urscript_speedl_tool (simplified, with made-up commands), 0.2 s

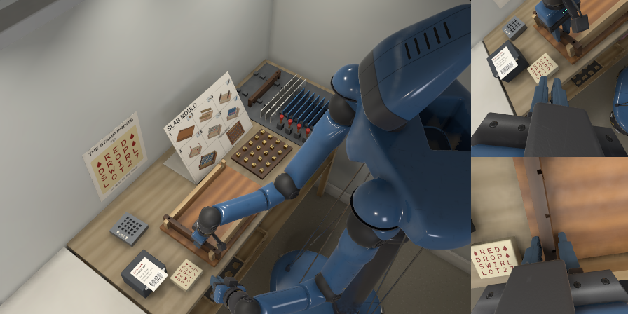R -106 1519 788, -18 97 13, 58 0 81, 30. L -42 1407 583, -43 62 66, 88 45 16, 10. Base. Camera 1580, 1 79 62, 100 -2 0

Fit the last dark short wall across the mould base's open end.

right: speedl(in_tool([0.038, 0.028, -0.118, 0.07, 0.07, 0.06]), a=5)
right: rq_move(174)
left: speedl(in_tool([0.000, 0.000, 0.000, 0.00, 0.00, 0.00]), a=5)
left: rq_move(228)
set_base([0.000, 0.000, 0.00])
